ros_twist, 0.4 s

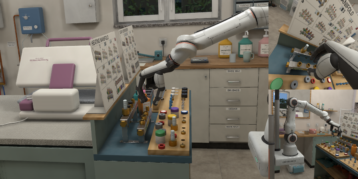R 628 8 1037, 13 -5 -99, 92 -37 14, 35, tips 21 38 177, 34 95 178, 9 94 178, -14 57 93, -31 55 84. Base. Camera 450 1349 1435, 17 -95 -25, -98 -17 -5

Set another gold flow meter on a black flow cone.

twist: {linear: {x: -0.092, y: -0.027, z: -0.032}, angular: {x: -0.01, y: 0.12, z: 0.63}}
gripper: {position: 0.035}
thumb: {thumb_x: 0.000, thumb_y: 0.000, thumb_z: 0.000}
index: {index_x: 0.000, index_y: 0.000, index_z: 0.000}
middle: {middle_x: 0.000, middle_y: 0.000, middle_z: 0.000}
ring: {ring_x: 0.000, ring_y: 0.000, ring_z: 0.000}
little: {little_x: 0.000, little_y: 0.000, little_z: 0.000}
cmd_vel: {linear: {x: 0.000, y: 0.000}, angular: {z: 0.000}}
